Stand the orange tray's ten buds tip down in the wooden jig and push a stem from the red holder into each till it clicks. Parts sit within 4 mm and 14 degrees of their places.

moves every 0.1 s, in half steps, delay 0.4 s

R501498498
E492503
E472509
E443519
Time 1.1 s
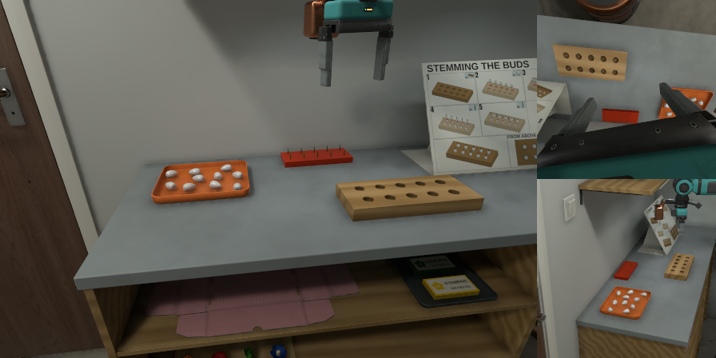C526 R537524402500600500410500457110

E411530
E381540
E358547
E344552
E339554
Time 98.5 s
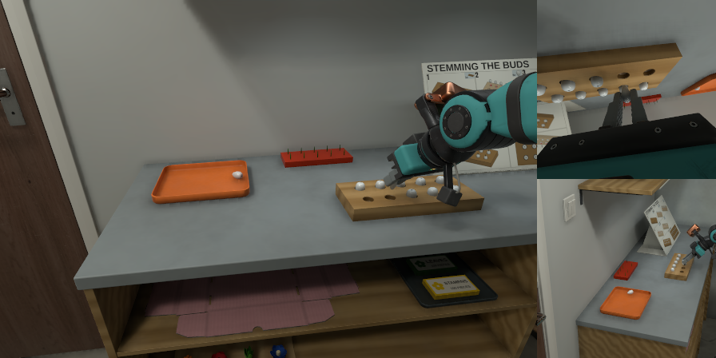C526 R561574400478572566405499469015

R499514497
R499520497
R499524497
R499524497
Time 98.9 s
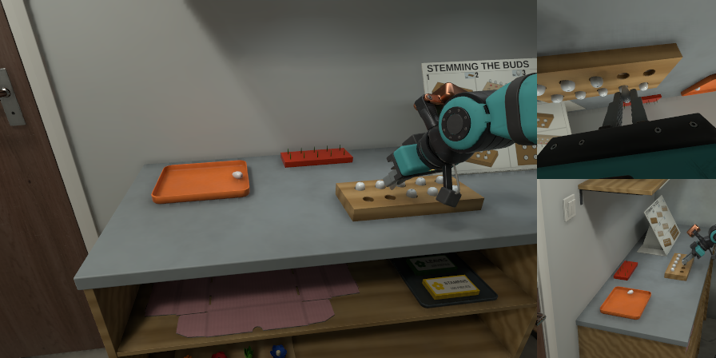C526 R561575400478572566405500469015

R499520497
R501514498500500500513
R501506498
hold
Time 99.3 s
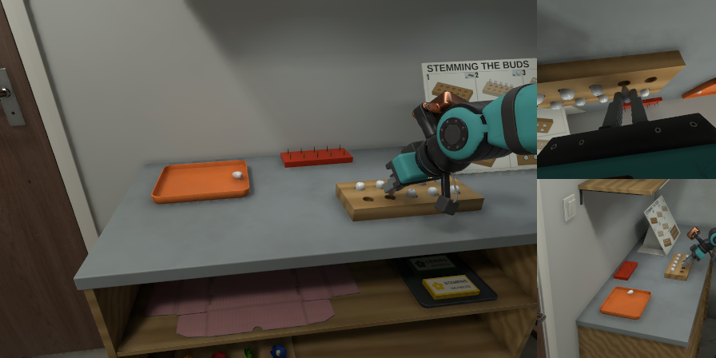C526 R560579400478572566405500469015

hold
hold
hold
hold
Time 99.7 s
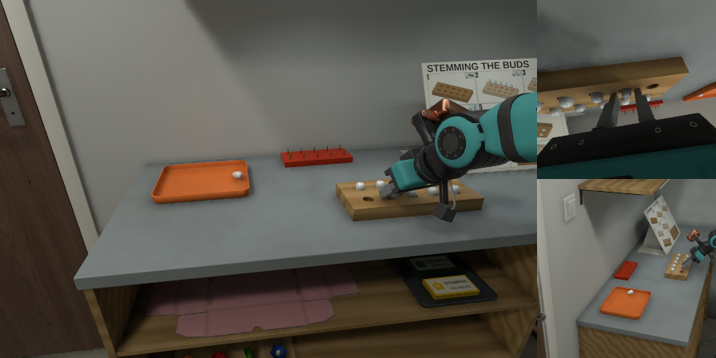C526 R560582400478572566405500469028

hold
R499498497
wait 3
R499486497
R498474499500502500500
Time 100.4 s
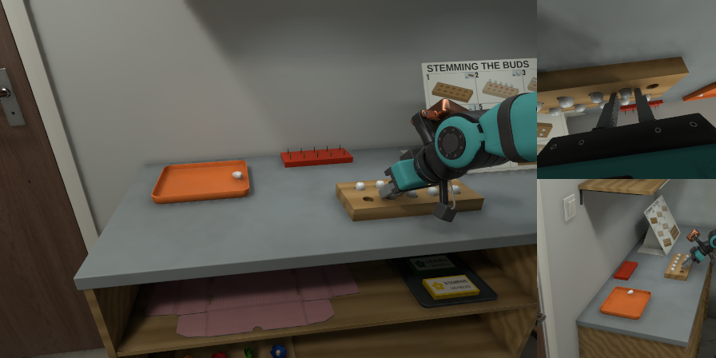C526 R560581400479572566405500469028

R491458503498506499500
R477452509497510498503
R463454517494520498500
R452464522489530498500
R440472528485544498500
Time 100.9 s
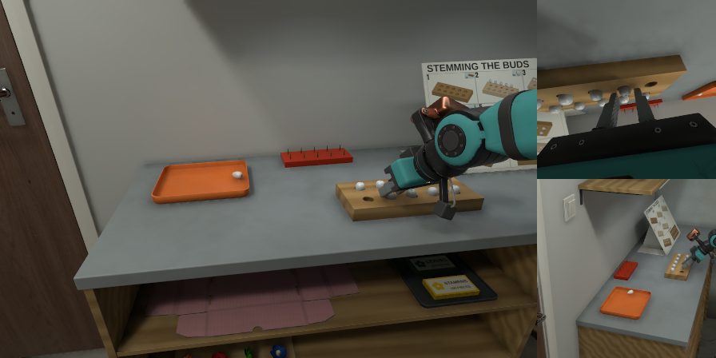C526 R560580399479572566405500469028

R429474533483554498500
R420480537480564500500
R412484540478572503500
R410488542476576507500
